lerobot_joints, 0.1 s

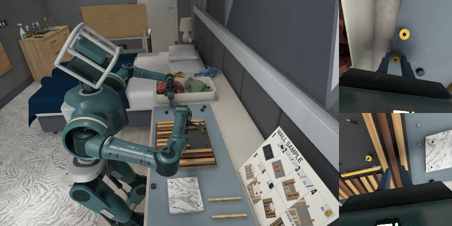R joints 81 21 -84 100 81 -94 -101, 424 -30 117, 1 0 -100, -1 -100 0, 27. L joints 57 83 -73 81 -92 74 -2, 389 561 31, 0 0 -100, -1 -100 0, 30. Torso joints 378. Base. Camera 355 -888 858, 1 85 -53, 100 -4 -5
{"right_j1.pos": 80.7, "right_j2.pos": 20.6, "right_j3.pos": -84.1, "right_j4.pos": 99.9, "right_j5.pos": 81.5, "right_j6.pos": -94.0, "right_j7.pos": -100.9, "right_grip.pos": 25, "left_j1.pos": 56.7, "left_j2.pos": 82.6, "left_j3.pos": -73.0, "left_j4.pos": 81.5, "left_j5.pos": -91.6, "left_j6.pos": 73.5, "left_j7.pos": -2.4, "left_grip.pos": 27, "t1.pos": 377.7, "forward.pos": 0.0, "left.pos": 0.0, "turn_left.pos": 0.0}

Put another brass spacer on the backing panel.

{"right_j1.pos": 80.7, "right_j2.pos": 31.4, "right_j3.pos": -83.8, "right_j4.pos": 110.7, "right_j5.pos": 83.0, "right_j6.pos": -94.2, "right_j7.pos": -100.8, "right_grip.pos": 25, "left_j1.pos": 56.6, "left_j2.pos": 82.9, "left_j3.pos": -73.1, "left_j4.pos": 82.2, "left_j5.pos": -92.0, "left_j6.pos": 73.0, "left_j7.pos": -1.8, "left_grip.pos": 0, "t1.pos": 376.9, "forward.pos": 0.1, "left.pos": 0.2, "turn_left.pos": 0.0}
